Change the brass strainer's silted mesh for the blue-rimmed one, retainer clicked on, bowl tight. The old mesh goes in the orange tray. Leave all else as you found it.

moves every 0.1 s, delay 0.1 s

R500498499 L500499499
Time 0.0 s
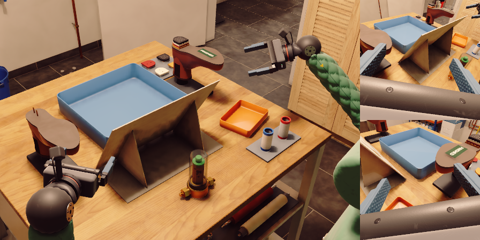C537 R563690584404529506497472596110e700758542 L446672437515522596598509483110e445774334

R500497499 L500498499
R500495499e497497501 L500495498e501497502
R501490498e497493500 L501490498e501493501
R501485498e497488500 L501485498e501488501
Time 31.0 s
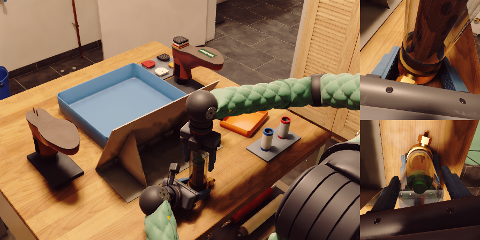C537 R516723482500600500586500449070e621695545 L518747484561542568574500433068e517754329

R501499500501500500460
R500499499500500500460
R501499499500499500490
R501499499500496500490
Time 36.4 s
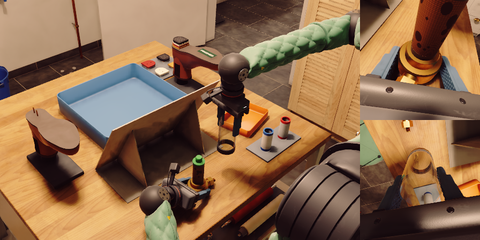C537 R541709506500600500444500583056e651649565 L518747484561542568574500433068e517754329

R506527504500519500500
R503530501500519500500
R501531500501519500500
R500530499501518500500
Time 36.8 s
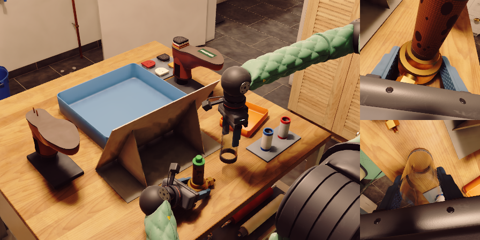C537 R542722507500600500470500595056e654656564 L518747484561542567574500433068e517754329

R500524499500514500500
R500518498500510500500
R500512498e498505499
R500508499501502501500
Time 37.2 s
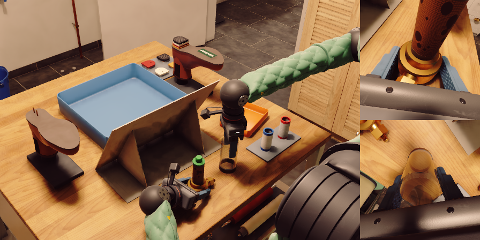C537 R542731507500600500485500599056e654661562 L518747484561542567574500433068e517754329

R500504499
R500502499500500500500
R500502499
hold
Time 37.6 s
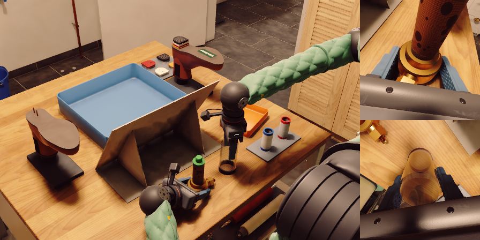C537 R542731507500600500485500599056e654661562 L518747484561542567574500433068e517754329

R500502498501500500520
hold
hold
hold
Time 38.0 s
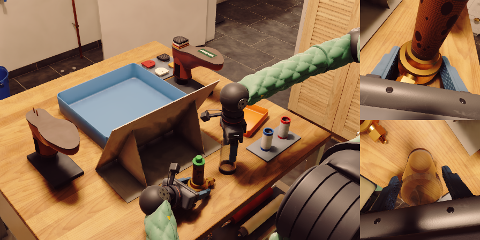C537 R542732507500600500485500599076e654662562 L518747484561542567574500433068e517754329

R501497499
R501490499
R500481499
R500467499
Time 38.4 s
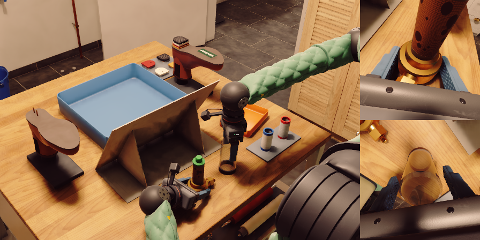C537 R542729507500600500485500599076e654660563 L518747484561542567574500433068e517754329

R499456498500501501468
R493459492500504503500
R486469485500507506500e487492502
R479480479501511508500
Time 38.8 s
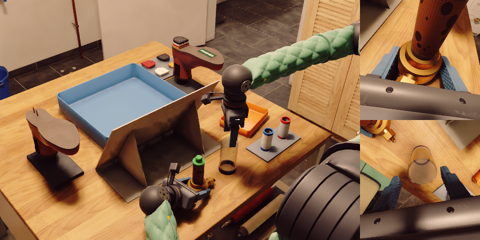C537 R540713505495600501491499600047e652655564 L518747484561542567574500433068e517754329

R476488476501513510500
R475493475501514511500
R474493474501515512500
R474493475502515512500
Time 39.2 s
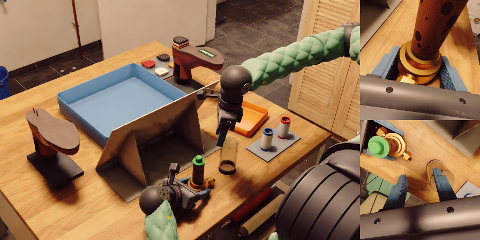C537 R528709494479598505514498599044e643659563 L518747484561542567574500433068e517754329

R475493476502514512500
R476493476501513511500e472513494
R478493477501513511500e472511494
R483493482501510508500e477511494
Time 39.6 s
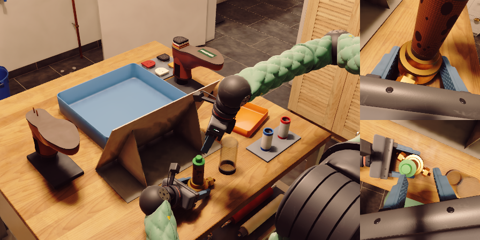C537 R519707486467594512531499595044e631664561 L518747484561542567574500433068e517754329

R489495488501506505500e486510496
R495497495501503503500e494504498
R499499498
hold
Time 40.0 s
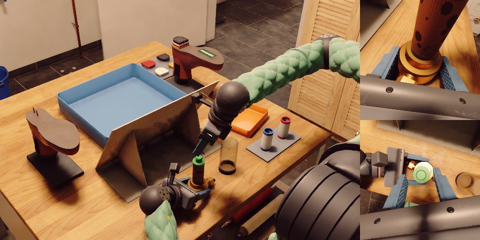C537 R516706483463592515537500593044e627666559 L518747484561542567574500433068e517754329

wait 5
R500499498
hold
hold
hold
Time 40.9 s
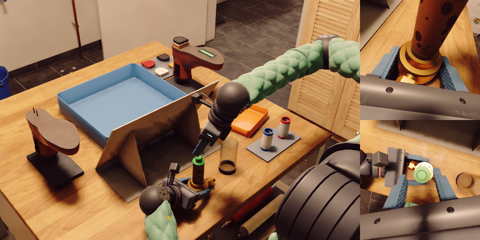C537 R516707482463592515537500593044e627666559 L518747484561542568574500433068e517754329

R501500499500500500489
R501502499
R501506499
R500510499
R500514499
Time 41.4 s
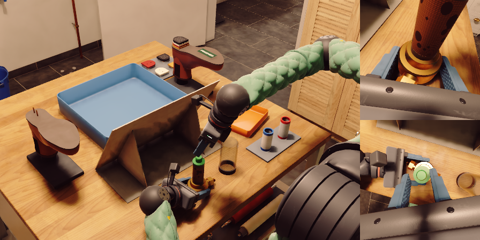C537 R516709482463592515537500593033e627668559 L518747484561542568574500433068e517754329

R500516499
R501515500
R501512499
R500507499
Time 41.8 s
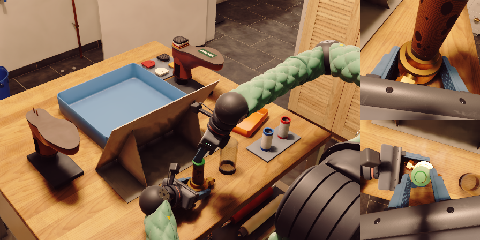C537 R516716482463592515537500593033e629672558 L518747484561542568574500433068e517754329

R500503499
hold
hold
R501499499500500500467
hold
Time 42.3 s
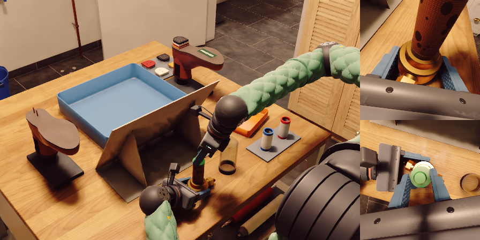C537 R515717482463592515537500593033e629672558 L518747484561542568574500433068e517754329

hold
hold
R500498499
R500496499
R500492499
